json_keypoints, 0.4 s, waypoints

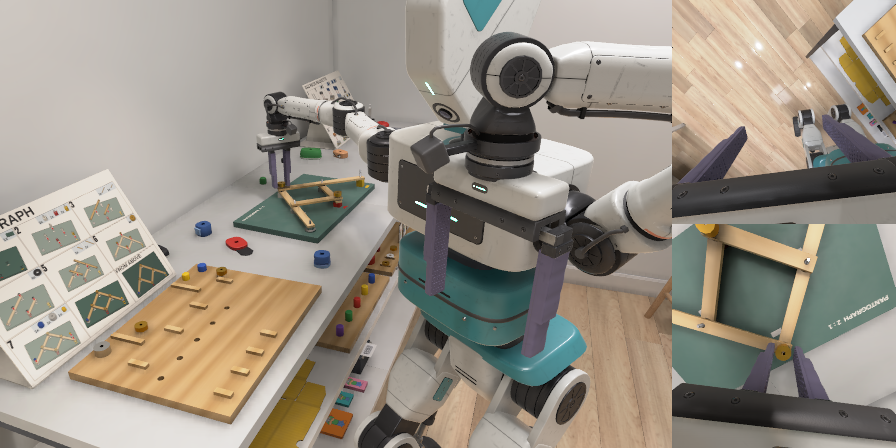R 1 -827 847, 1 0 -100, 99 -12 1, 32. L 349 268 1107, 0 0 -100, 0 -100 0, 128. Base. Camera 749 570 1442, -51 -74 -43, -82 57 -2
{"right": {"points": [0.5, -827.4, 967.0, -24.6, -824.3, 846.8, 27.3, -830.6, 847.2]}, "left": {"points": [349.0, 268.3, 1226.9, 349.1, 194.2, 1107.0, 349.3, 342.2, 1106.9]}, "base": [0.0, 0.0, 0.000]}

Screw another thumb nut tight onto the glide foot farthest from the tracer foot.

{"right": {"points": [1.3, -826.7, 967.8, -8.9, -826.9, 847.8, 11.4, -827.4, 847.8]}, "left": {"points": [349.0, 268.5, 1227.0, 349.1, 194.4, 1107.0, 349.3, 342.4, 1106.9]}, "base": [-0.6, 0.0, 0.000]}
